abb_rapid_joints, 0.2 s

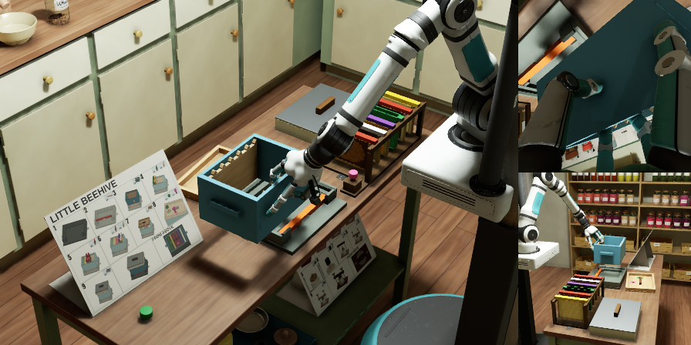R joints -67 20 117 -55 39 109, 384 433 203, 57 2 -82, 82 2 57, 19, tips 0 -19 145, 90 -30 145, 8 15 146, -8 15 146, -89 -29 145. Torso joints 690. Base. Camera -604 1850 1488, 49 -65 -58, -80 -60 0
MoveAbsJ [-67.0,20.5,117.4,-54.7,39.3,108.5], vmax, fine, tool0;
g_MoveTo 18.9;
Set_thumb [0.0,-18.5,144.7];
Set_index [90.0,-29.5,145.1];
Set_middle [8.5,14.7,146.0];
Set_ring [-8.3,14.6,146.1];
Set_little [-88.9,-28.9,145.3];
Set_torso [690.5];
Set_base [0.0,0.0,0.0];

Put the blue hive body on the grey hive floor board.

MoveAbsJ [-63.9,15.3,125.7,-60.4,37.5,112.3], vmax, fine, tool0;
g_MoveTo 3.6;
Set_thumb [0.0,1.0,133.4];
Set_index [89.9,-29.6,145.2];
Set_middle [4.4,-8.1,132.1];
Set_ring [-4.0,-8.0,132.2];
Set_little [-89.3,-28.7,144.6];
